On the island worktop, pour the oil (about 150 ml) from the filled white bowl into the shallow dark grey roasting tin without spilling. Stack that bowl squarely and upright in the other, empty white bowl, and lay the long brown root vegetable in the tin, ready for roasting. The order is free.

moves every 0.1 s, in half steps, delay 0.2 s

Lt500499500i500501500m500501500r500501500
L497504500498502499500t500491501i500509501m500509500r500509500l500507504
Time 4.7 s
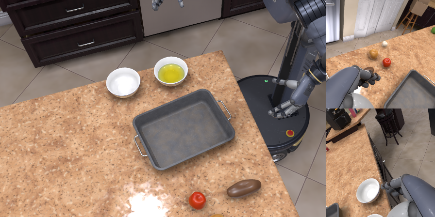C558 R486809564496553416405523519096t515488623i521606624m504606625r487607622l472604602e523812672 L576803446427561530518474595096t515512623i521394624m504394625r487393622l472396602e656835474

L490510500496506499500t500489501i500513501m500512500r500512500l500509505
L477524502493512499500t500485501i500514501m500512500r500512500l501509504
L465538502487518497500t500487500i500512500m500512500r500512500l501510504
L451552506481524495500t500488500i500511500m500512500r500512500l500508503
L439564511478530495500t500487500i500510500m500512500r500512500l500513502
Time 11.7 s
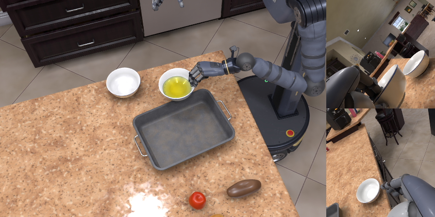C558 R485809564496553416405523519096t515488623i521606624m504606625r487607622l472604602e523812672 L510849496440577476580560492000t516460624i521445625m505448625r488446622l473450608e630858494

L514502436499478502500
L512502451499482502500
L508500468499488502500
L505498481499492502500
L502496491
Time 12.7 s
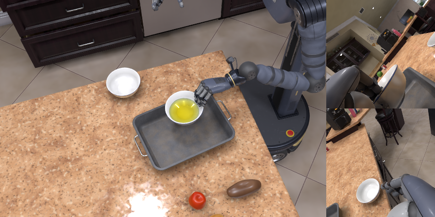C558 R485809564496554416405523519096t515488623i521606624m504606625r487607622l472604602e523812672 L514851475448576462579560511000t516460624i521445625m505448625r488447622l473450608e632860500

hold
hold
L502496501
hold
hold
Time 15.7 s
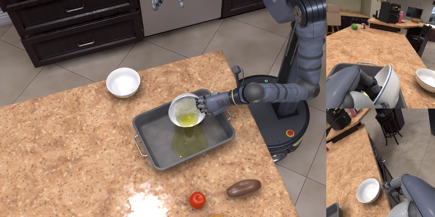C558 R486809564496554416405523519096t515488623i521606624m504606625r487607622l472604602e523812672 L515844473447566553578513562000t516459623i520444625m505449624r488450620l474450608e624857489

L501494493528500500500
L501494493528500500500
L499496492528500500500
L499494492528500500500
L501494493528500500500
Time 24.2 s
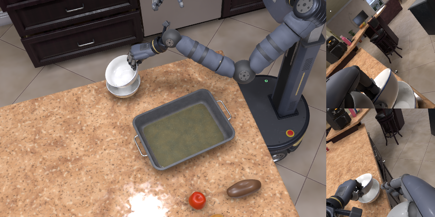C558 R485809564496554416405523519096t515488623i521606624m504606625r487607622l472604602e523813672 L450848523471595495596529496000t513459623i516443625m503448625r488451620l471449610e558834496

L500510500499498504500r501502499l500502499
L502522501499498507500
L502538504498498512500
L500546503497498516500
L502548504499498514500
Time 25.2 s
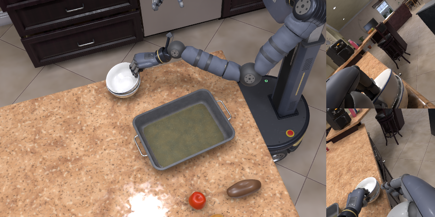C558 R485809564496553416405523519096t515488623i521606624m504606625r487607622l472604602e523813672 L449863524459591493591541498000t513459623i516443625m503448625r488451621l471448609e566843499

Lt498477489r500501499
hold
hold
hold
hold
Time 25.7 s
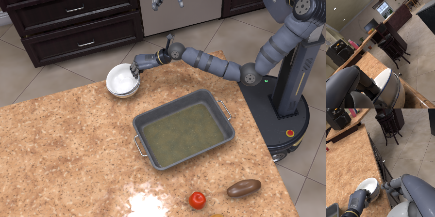C558 R485809564496553416405523519096t515488623i521606624m504606625r487607622l472604602e523813672 L449865524458591493591542498000t513459623i516443625m503448625r488451620l471448609e566844500

hold
hold
hold
L500500500500500500500t499482492i503517493m501503498r500501500l499502500
Lt499494498i501506498m500501499r500501500l500501500
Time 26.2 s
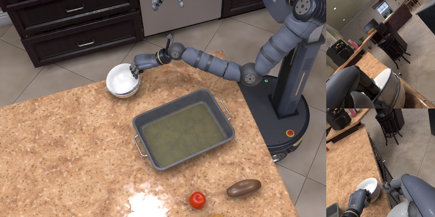C558 R485809564496553416405523519096t515488623i521606624m504606625r487607622l472604602e523813672 L449865524458591493591542498000t513459623i516443625m503448625r488451620l471448609e566844500

Lt500501500i500499500m500499500r500499500l500499500
Lt499502500i499498500m500498500r500498500
Lt499503500i499497500m500497500r500496500l499497499
Lt499503500i499496500m500496500r500495500l500495500
L501500498t500513500i500488500m500484501r500484501l500483500
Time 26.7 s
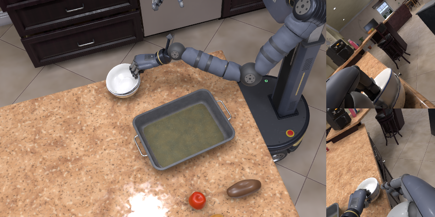C558 R486809564496553416405523519096t515488623i521606624m504606625r487607622l472604602e523813672 L449865524458591493591542498003t514462624i516441625m504446625r488449621l471447609e566843500

Lt501518500i501486500m500480501r500480501l501480501
Li503489500m500485500
Lt501508500i503495500r500490500l501491500
Li503498500m501498499
hold
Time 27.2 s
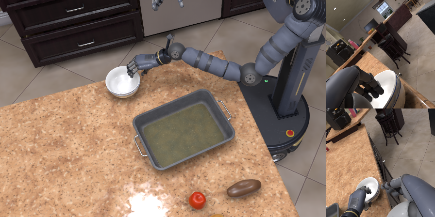C558 R486809564496553416405523519096t515488623i521606624m504606625r487607622l472604602e523813672 L449865524458591493591542498038t514480624i518427625m503427626r488428622l472426610e566844500

Lt501503500i502497500m500497500r500497500l500497500
L502492501t501511500i501489500m500489500r500489500l500489500
L504480501t500519500i501481500m500482500r500484501l501486499
L506462502t500518500i500483500m500483500r500483500l501487498
L512446502m500489500
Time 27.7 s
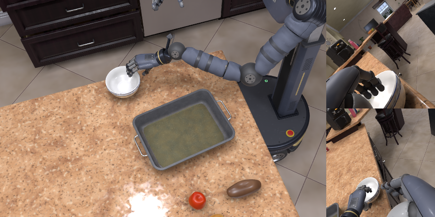C558 R486809564496553416405523519096t515488623i521606624m504606625r487607622l472604602e523813672 L449865524458591493591542498047t515484624i521422625m504422625r488422622l472419610e566844500

L519438490l500495498
L527436473
L538444454r500499500
L545452439
L546456432e532484436
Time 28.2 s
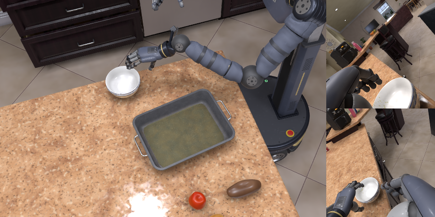C558 R485809564496553416405523519096t515488623i521606624m504606625r487607622l472604602e523813672 L454849520458590493591542498082t515502624i521405625m504405625r488405622l473405607e567842495

L545456433
L540462442
L533472454
L521480468
L514488480
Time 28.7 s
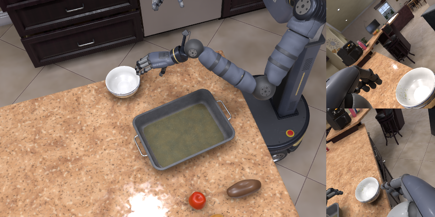C558 R486809564496553416405523519096t515488623i521606624m504606625r487607622l472604602e523812672 L466838505458590493591542498082t515502624i521405625m504405625r488404622l473405607e576838479

L506494489498500499500
hold
hold
hold
hold
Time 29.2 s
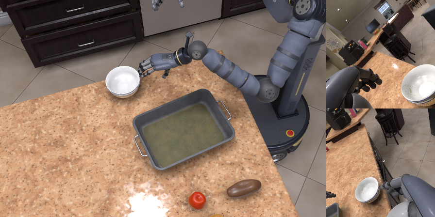C558 R486809564496553416405523519096t515488623i521606624m504606625r487607622l472604602e523812672 L469835499459591492591541497082t515502624i521405625m504405625r488404622l473405607e578837475

hold
hold
hold
L500502500
hold
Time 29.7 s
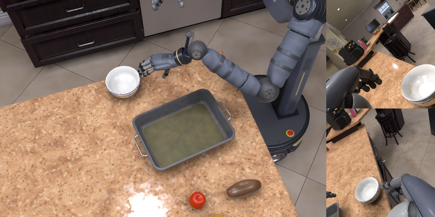C558 R486809564496553416405523519096t515488623i521606624m504606625r487607622l472604602e523812672 L469835499459591492591541497082t515502624i521405625m504405625r488404622l473405607e578837475

hold
hold
L506500492502496501500
L515504482504492501500
L529508465506486502500
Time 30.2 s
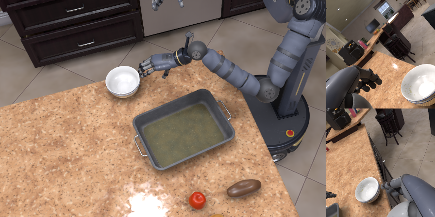C558 R486809564496553416405523519096t515488623i521606624m504606625r487607622l472604602e523812672 L469836499458591493591542498082t515502624i521405625m504405625r488404622l473405607e578837475

L542510449509478505500
L555516437511470506500
L564518426512466507500
L567520423515464507500
L566520420513464506500
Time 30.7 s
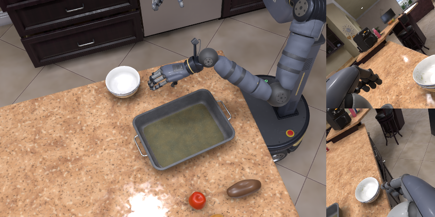C558 R486809564496553416405523519096t515488623i521606624m504606625r487607622l472604602e523812672 L480839486456590491588545519082t515502624i521405625m504405625r488404622l473405607e589841473

L566520420513464506500
L566522420513464506500
L566522420513464506500
L566520420513464506500
L566520420513464506500e555512512
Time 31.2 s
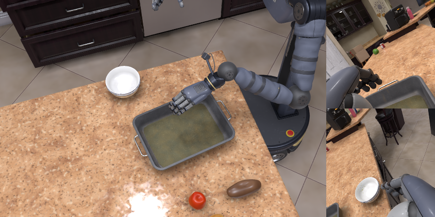C558 R486809564496553416405523519096t515488623i521606624m504606625r487607622l472604602e523812672 L498844464454588488572545553082t515502624i521405625m504405625r488404622l473405607e609847473

L566522420513464506500e550510515
L566522420513464506500e543512520
L566522420512462507500e536512522
L566520420512462507500
L566520420515464507500
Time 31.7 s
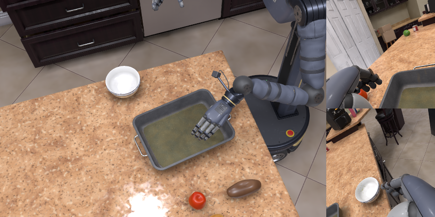C558 R486809564496553416405523519096t515488623i521606624m504606625r487607622l472604602e523812672 L516850442453587484547540579082t515502624i521405625m504405625r488404622l473405607e624850477

L566520420515464507500
L565522421513464506500
L565520421513464506500e505504509
L566520420513464506500e502502504
L566520420513464506500e496502502
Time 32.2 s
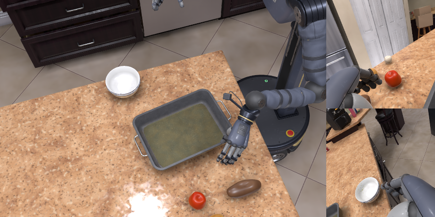C558 R486809564496553416405523519096t515488623i521606624m504606625r487607622l472604602e523813672 L533855422453586480517532593082t515502624i521405625m504405625r488404622l473405607e630853483

L564520423513464506500e490502500
L555516434512464507500e481500498
L545512446512466507500e477500496
L531508463507474504500e481500495
L519504477504486501500e489500494
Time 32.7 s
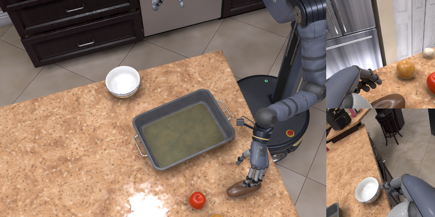C558 R486808564496553416405523519096t515488623i521606624m504606625r487607622l472604602e523812672 L552860399455586475480517596082t515502624i521405625m504405625r488404622l473405607e628853483

L509502489
hold
hold
hold
hold
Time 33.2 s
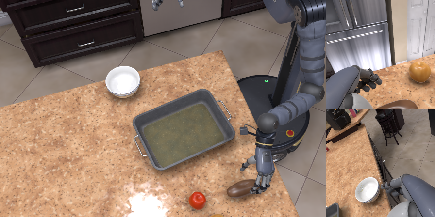C558 R486809564496553416405523519096t515488623i521606624m504606625r487607622l472604602e523813672 L555862395456586474471514595082t515502624i521405625m504405625r488404622l473405607e626853482

L500508500
L498520499
L496536499500498500500
L493546499t500494500i500504500m500504500r500504500l500503501
L493546496i500505500m500505500
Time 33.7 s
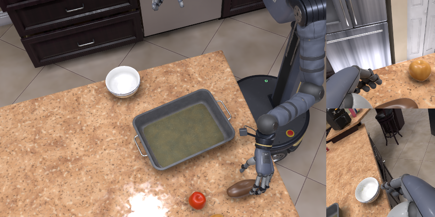C558 R486809564496553416405523519096t515488623i521606624m504606625r487607622l472604602e523813672 L555864394456586474471514595082t515502624i521405625m504405625r488404622l473405607e626853483

L495540496500500503500m500505500r500504500
L497536497t500494501i500503500m500501500r500502500l499499500
L498532499t500495500i500504500m500504500r500503500l499503500
L496526499t500494500i500505500m500505500r500505500l499504500
L497520500i500505500l500505500
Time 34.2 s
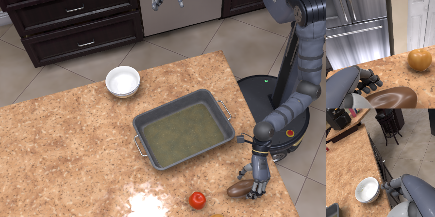C558 R486809564496553416405523519096t515488623i521606624m504606625r487607622l472604602e523813672 L553876394455586474470513594069t515494624i521411625m504409625r488409622l473410609e624855486

L498512499t500497500i500505500m500505500r500505500
L500504500t500496500i500502500m500501500r500504500e504498495
Lt500491500i500504500m500502500
Lt501484499i500507500m500504500r500506500l500504500
Lt501483498i500509499m500505499
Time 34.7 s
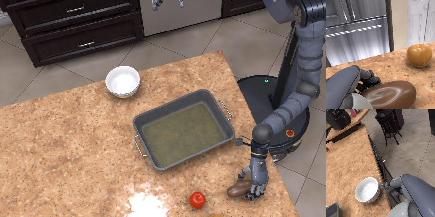C558 R486809564496553416405523519096t515488623i521606624m504606625r487607622l472604602e523813672 L553880394455586474470514594058t515489624i521417625m504416625r488415622l473415609e623856487

Lt501484498i500512499m500506499l499504500
Lt501485498i500514499m500506499r500505500l499504500
Lm500506499
Ll500502500
Lt501484497r500502499
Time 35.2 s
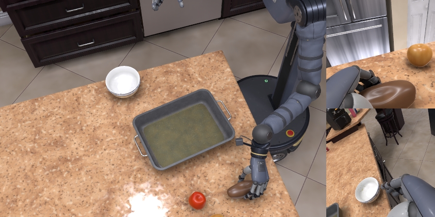C558 R486809564496553416405523519096t515488623i521606624m504606625r487607622l472604602e523813672 L553880394456586473470514594050t515483624i521418625m504419625r488420622l472421609e624856487

hold
L499490502
L497478503
L496458505498502499500
L494440508
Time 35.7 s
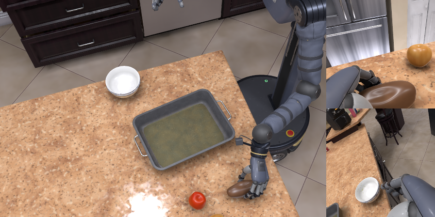C558 R486809564496554416405523519096t515488623i521606624m504606625r487607622l472604602e523813672 L553879394456586474470513594049t515483624i521419626m504419625r488421621l472422609e624856486

L492428509500502500500
L490424512500504500500e496486476
L479426522500506500500e492486478
L468432533500506500500e483490480
L455448545500508500500e475496490
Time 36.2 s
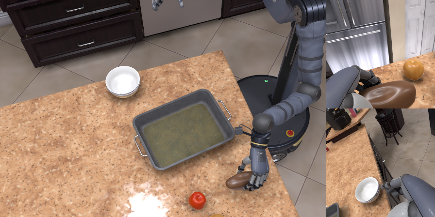C558 R486809564496553416405523519096t515488623i521606624m504606625r487607622l472604602e523813672 L551863396456586474472514595049t515483624i521419626m504419625r488421621l472422609e623854483

L443462557500510500500e470500499
L435478566500512500500t502485498e467504509
L431492570500512500500e466508513
L430498575502512501500e463508516
L429498573502512501500e462508518
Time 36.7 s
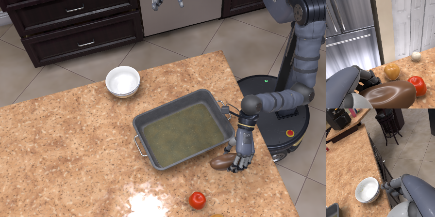C558 R485809564496554416405523519096t515488623i521606624m504606625r487607622l472604602e523812672 L535851411453586478481514597049t515483624i521419626m504419625r488421621l472422609e616853481

L429498573500512500500e459506518
L429500573500512500500
L430500572500512500500
L431502570500512500500
L435510566500512500500
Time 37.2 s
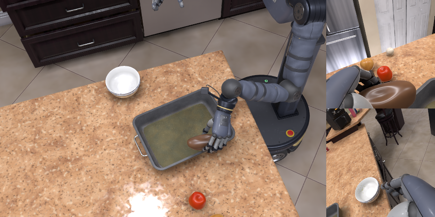C558 R486809564496554416405523519096t515488623i521606624m504606625r487607622l472604602e523812672 L516851431451586484492514599049t516483624i521419626m504419625r488421621l472422609e605855486

L441522562502512501500
L451538553502510501500e484506523
L460550542500508500500e495506519
L472556531e502508520
L482554522500504500500
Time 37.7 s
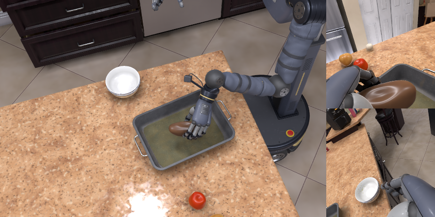C558 R485809564496553416405523519096t515488623i521606624m504606625r487607622l472604602e523813672 L501856447450586488501514599049t516483624i521419626m504419625r488421621l472422609e595856493

L489542514
L492524509
L496508505
hold
hold
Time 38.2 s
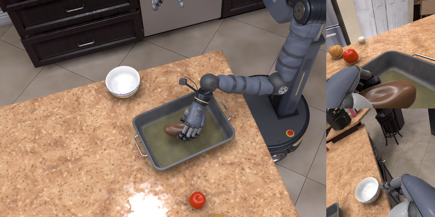C558 R486809564496554416405523519096t515488623i521606624m504606625r487607622l472604602e523812672 L495869453450586490504514599049t516483624i521419626m504419625r488421621l472422609e596858497

hold
hold
hold
hold
L503506500
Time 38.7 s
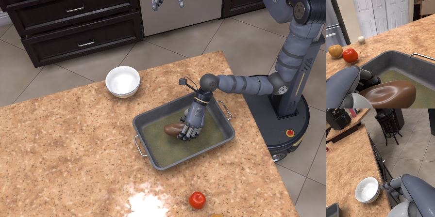C558 R486809564496554416405523519096t515488623i521606624m504606625r487607622l472604602e523812672 L495869453450586490504514599049t516483624i521419626m504419625r488421621l472422609e596858498

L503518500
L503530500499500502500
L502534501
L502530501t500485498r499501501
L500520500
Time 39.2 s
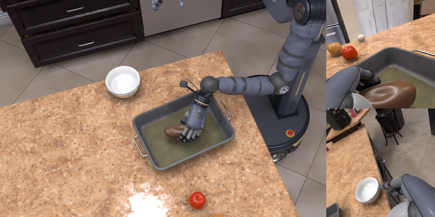C558 R486809564496554416405523519096t515488623i521606624m504606625r487607622l472604602e523812672 L495874453450586490504514599049t516483624i521419626m504419625r488421621l472422609e597858498

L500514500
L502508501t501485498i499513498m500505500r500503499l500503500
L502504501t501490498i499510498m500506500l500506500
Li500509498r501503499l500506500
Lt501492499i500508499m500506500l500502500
